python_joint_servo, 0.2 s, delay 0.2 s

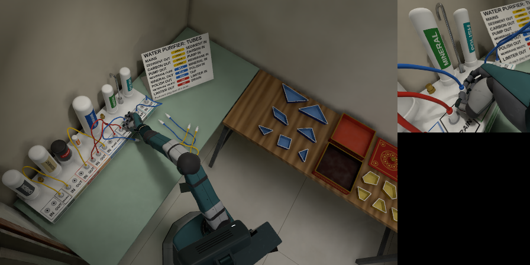R joints -5 41 92 -18 67, 798 99 71, 57 61 -56, 73 -68 1, 0, tips 18 35 106, 20 58 109, 6 33 88. Torso joints 480. Base. Camera -12 351 1580, 32 -33 -89, -56 -82 11
arm.servo_j([-0.084, 0.724, 1.614, -0.313, 1.176])
arm.gripper.move(0.000)
arm.move_thumb(0.018, 0.035, 0.106)
arm.move_index(0.020, 0.058, 0.109)
arm.move_middle(0.006, 0.033, 0.088)
torso.move(0.480)
base.move(0.000, 0.000, 0.000)

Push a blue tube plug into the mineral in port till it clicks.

arm.servo_j([-0.083, 0.732, 1.615, -0.317, 1.177])
arm.move_thumb(0.019, 0.049, 0.098)
arm.move_index(0.021, 0.042, 0.097)
arm.move_middle(0.006, 0.037, 0.094)
